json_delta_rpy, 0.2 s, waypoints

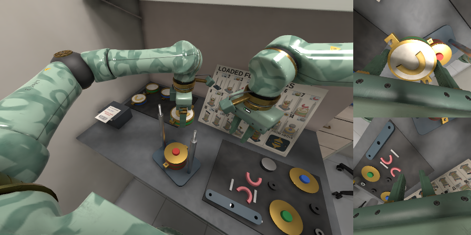R 423 -46 224, -1 0 -100, 58 82 -1, 30. L 473 151 186, 1 1 -100, -93 -37 -1, 92. Base. Camera 133 32 537, 64 27 -72, 39 -92 0

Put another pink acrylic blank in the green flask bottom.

{"right": {"position": {"x": -5.8, "y": -29.8, "z": -16.0}, "rotation": {"roll": -0.3, "pitch": -0.1, "yaw": -9.2}}, "left": {"position": {"x": -47.0, "y": -17.9, "z": 20.7}, "rotation": {"roll": -0.1, "pitch": 0.1, "yaw": -3.0}, "grip": 0.74}, "base": {"forward": -0.1, "left": -0.1, "turn_left": 0.0}}
